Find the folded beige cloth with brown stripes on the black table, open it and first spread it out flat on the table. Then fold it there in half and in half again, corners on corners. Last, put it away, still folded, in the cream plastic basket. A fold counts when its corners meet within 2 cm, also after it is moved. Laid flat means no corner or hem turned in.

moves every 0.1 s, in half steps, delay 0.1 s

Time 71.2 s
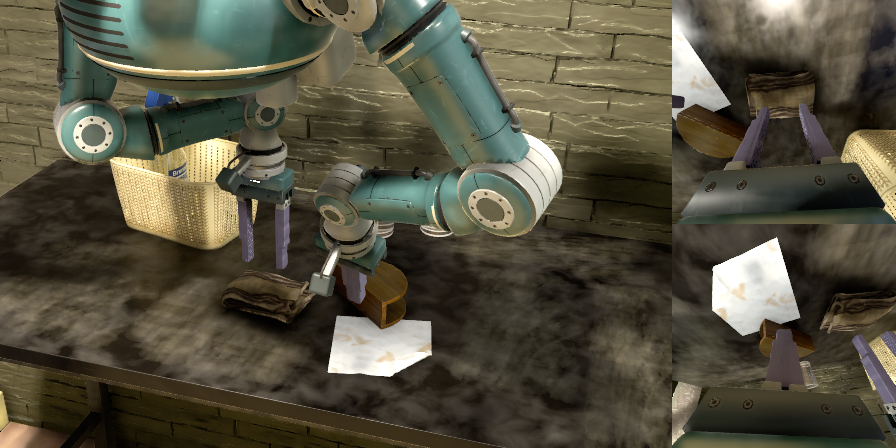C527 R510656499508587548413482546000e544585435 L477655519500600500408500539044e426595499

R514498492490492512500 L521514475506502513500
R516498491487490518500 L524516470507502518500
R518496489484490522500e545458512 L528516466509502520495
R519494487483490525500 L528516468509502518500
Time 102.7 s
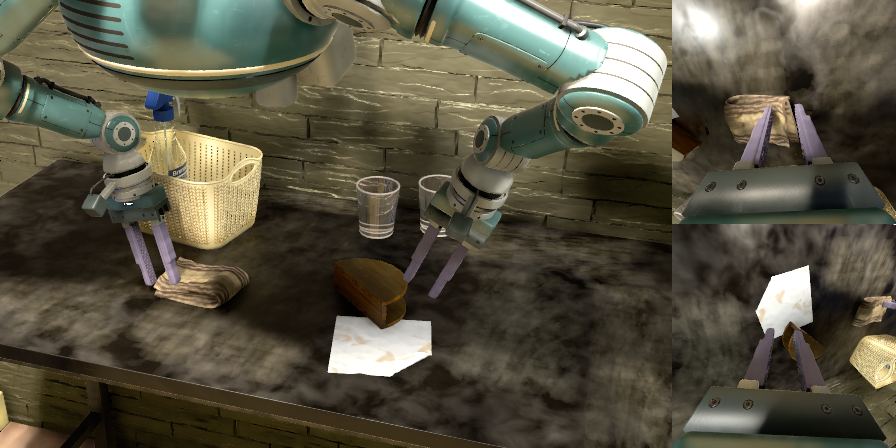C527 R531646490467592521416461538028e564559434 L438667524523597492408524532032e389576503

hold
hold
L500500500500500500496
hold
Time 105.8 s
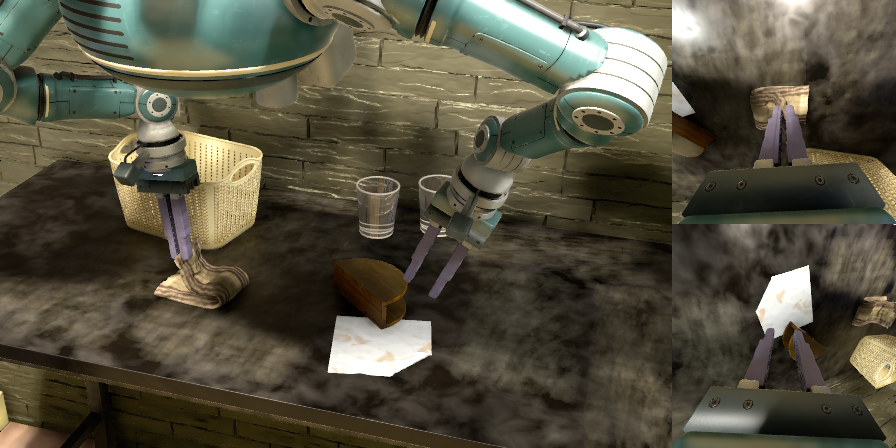C527 R531646490467592521416461538028e564559434 L447654522511599496406511533005e394580498

L500500500
hold
hold
hold
L489514502
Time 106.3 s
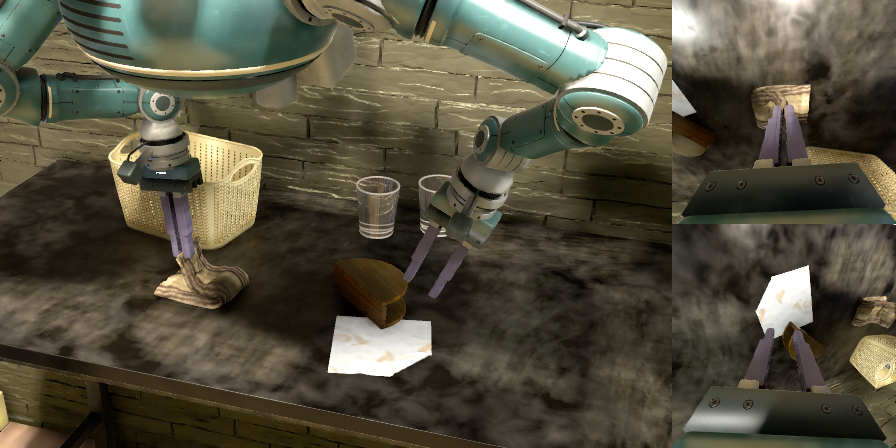C527 R531646490467592521416461538028e564559434 L448654522510599497406511533005e395580498

L479526504
L473536505
L472538507
L479536506
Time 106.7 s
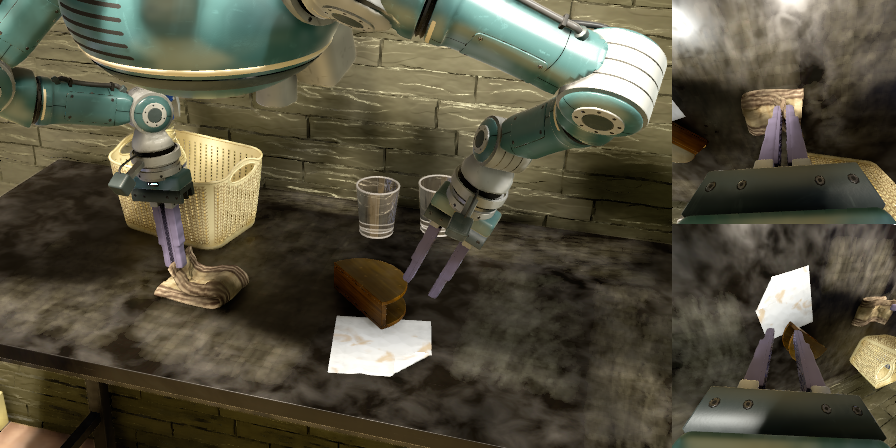C527 R531646490467592521416461538028e564559434 L443661523510599497406511533005e393579498

L485530503500500500535
L492518501
L498506500
hold
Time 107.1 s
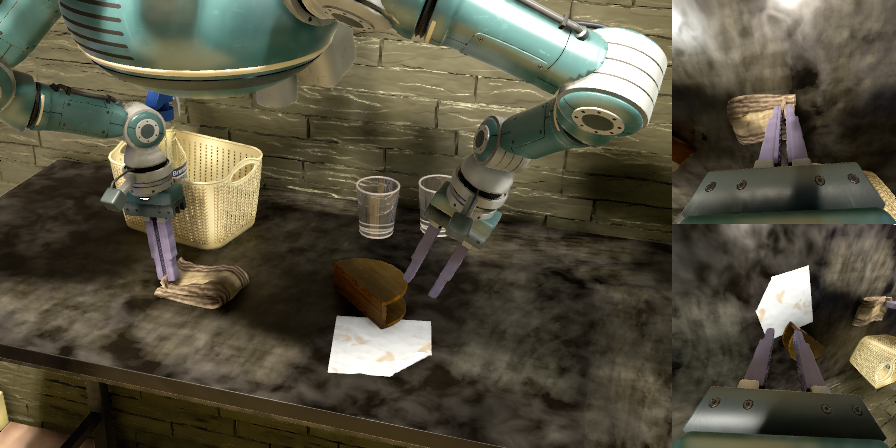C527 R531646490467592521416461538028e564559434 L441665523510599497406511533009e393579499

L500500500
hold
hold
hold
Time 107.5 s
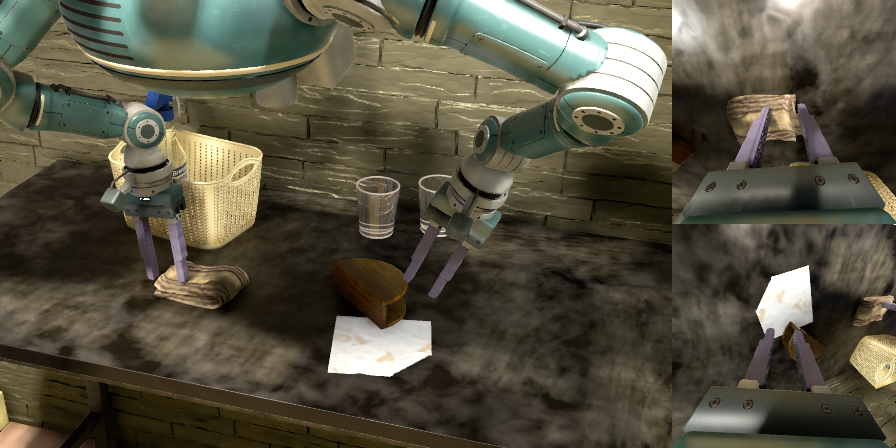C527 R531646490467592521416461538028e564559434 L441665523510599497406511533040e393579499

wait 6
L500498500
L502484500500500502500
L502468500501500504504
L504456503503504505500
L506454503503512505500
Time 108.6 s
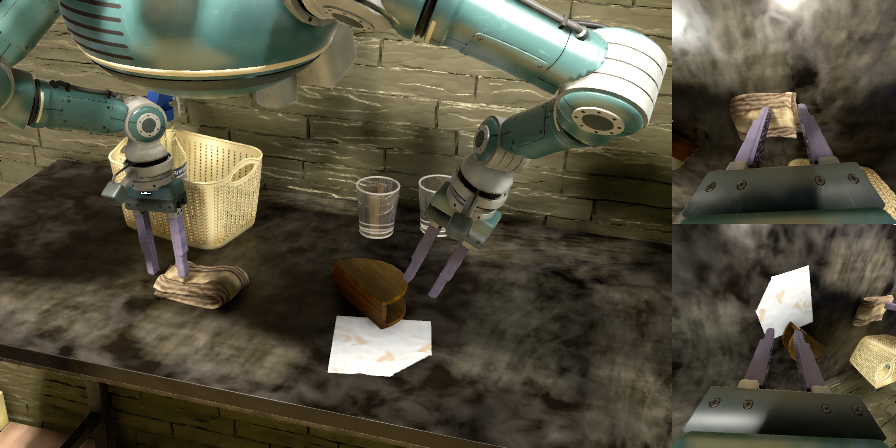C527 R531646490467592521416461538028e564559434 L441661523509600497406509533040e393579498

L508468503501522504500
L508488501502530502500
L508500501502536500500
L508502501502536500500
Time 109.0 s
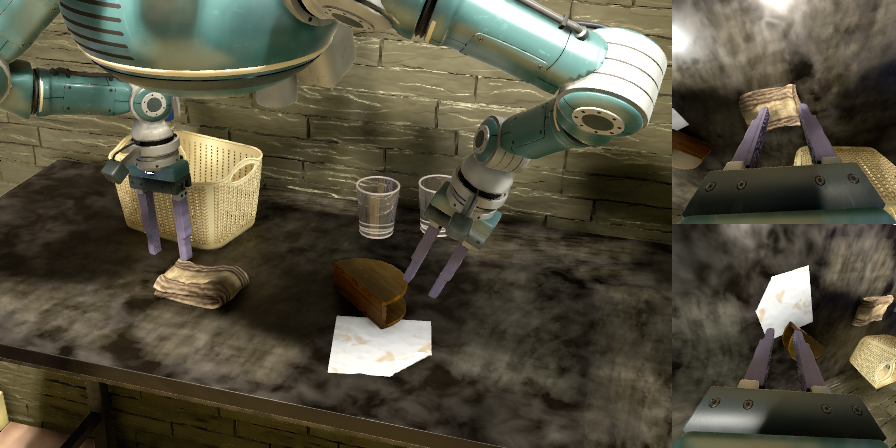C527 R531646490467592521416461538028e564559434 L443655524506600498413506548044e391578503

L508502503502536502500
L509502504500538502500
L510500502500538500500
L508500501502536500500
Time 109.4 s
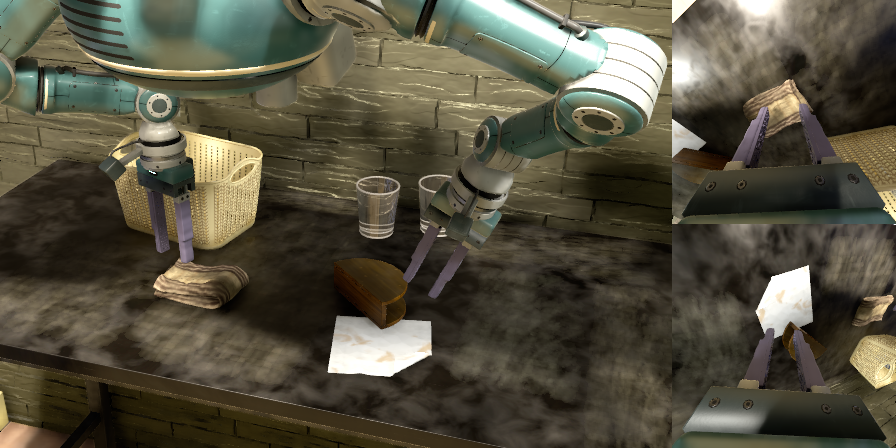C527 R531646490467592521416461538028e564559434 L444655524504600497426505567044e392579507

L508500501502536500500
L508502503502536500500
L509502504502536500500
L510502502502536500500
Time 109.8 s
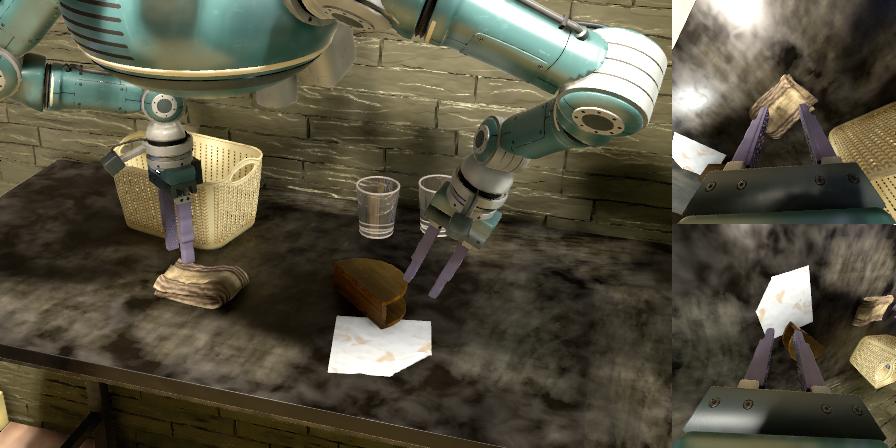C527 R531646490467592521416461538028e564559434 L446655525503600498446504584044e392579513

L508500501500536502500
L508500501500536502500
L508500503502536500500
L509500504502536500500
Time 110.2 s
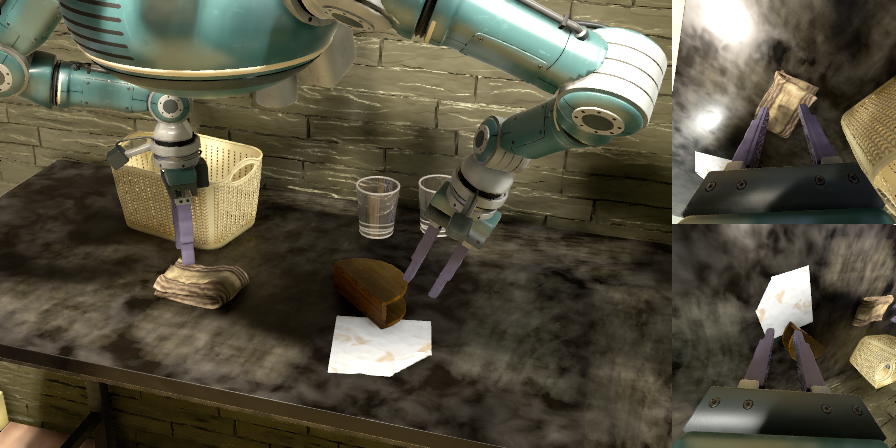C527 R531646490467592521416461538028e564559434 L448656525502600498470503595044e394580517

L510500502502538500500
L510502502502536500500
L508502503502536500500
L508500503502536500500
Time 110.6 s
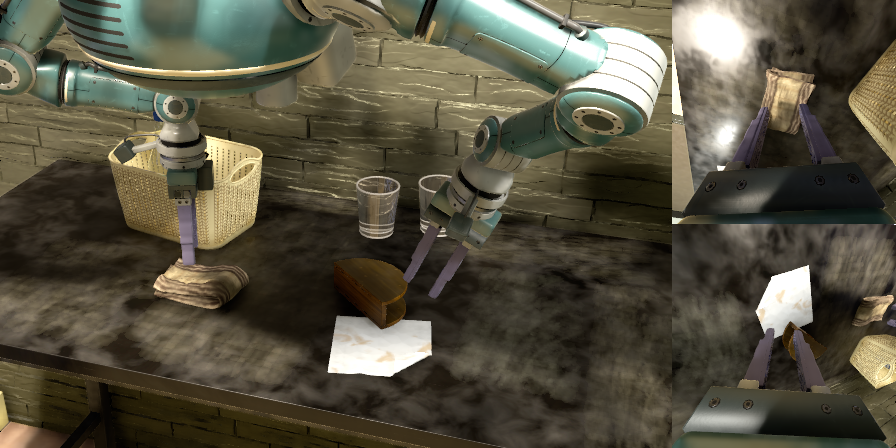C527 R531646490467592521416461538028e564559434 L450656526501600499498501600044e396580522

L508500503502534502500
L508500501500532502500
L506500501500524500500
L504500501500514500500
